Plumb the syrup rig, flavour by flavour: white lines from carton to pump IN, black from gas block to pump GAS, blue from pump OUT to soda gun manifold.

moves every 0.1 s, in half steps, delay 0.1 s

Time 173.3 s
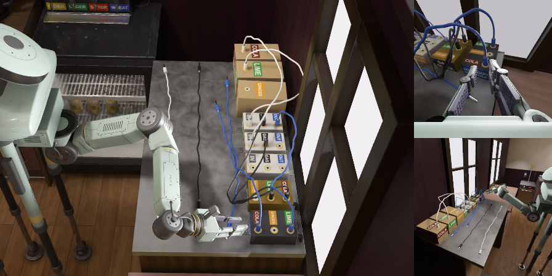C549 R529834454585544528530504405024e463799524

R451474569520528514500e497496605
R460482586522526515500e493508615
R472492594522524518500
R477498597522524518500e469498617
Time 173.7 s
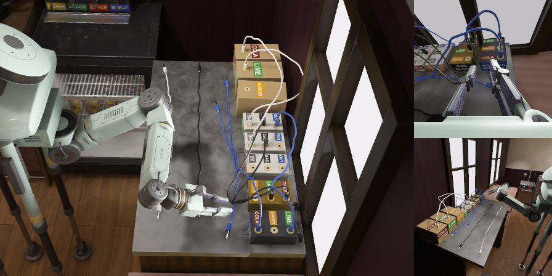C549 R519829469585550518508521403027e462797546

R482500595522524518500e475524608
R486504599523524519500e470532604
R492506599523522522500e460520597
R491506596523520522500e453510588
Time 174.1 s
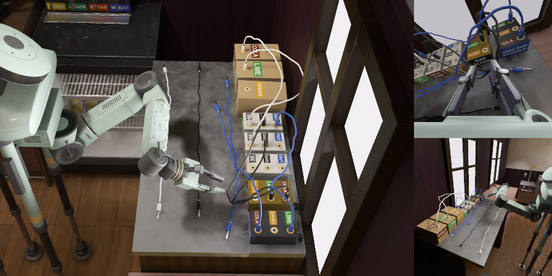C549 R515829493579560511484538409027e453802575

R491506596522520521500e450510579
R494510596522518523500
R496510595522518523500
R497510593522518523500
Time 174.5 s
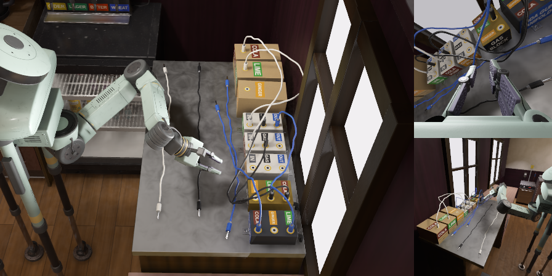C549 R513831511571570511466547418027e445803588

R497510593522516526500
R499512595522516526500
R500512591522516526500
R500512588521516528500e474506522
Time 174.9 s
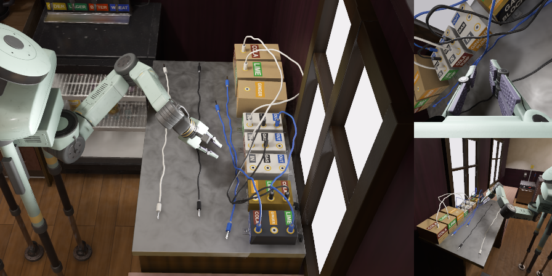C549 R513833532558580514447551432027e435805599

R500512588521516528500e478506518
R501512586521514528500e479496513
R501512586519514529500e480482506
R502512585519514529500e484480502
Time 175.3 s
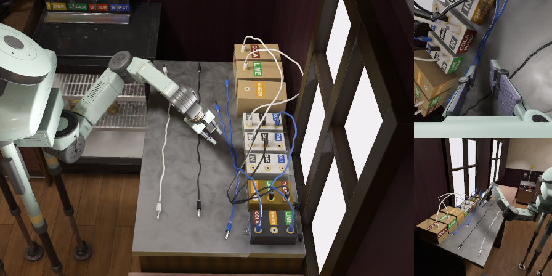C549 R513836551543588521429547447027e429806603

R504514586518514531500
R505512582516514529500
R504512581518514531500
R505512582516514532500
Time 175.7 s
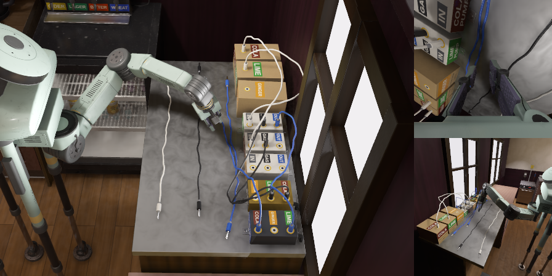C549 R514838570524593528415535461027e427803604

R507514580516514532500
R508514579516512532500
R509512578514512532500
R511512573514514532500
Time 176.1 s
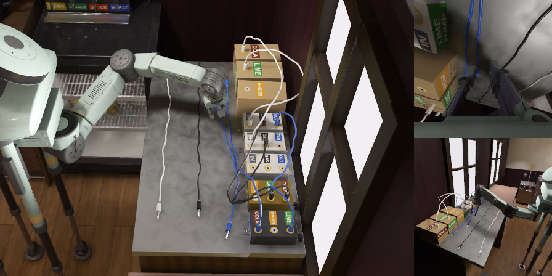C549 R515841587504593538405515473027e430802601

R510514568512512531500
R510512556511510527500
R508508541508508518500
R506506525505506510500
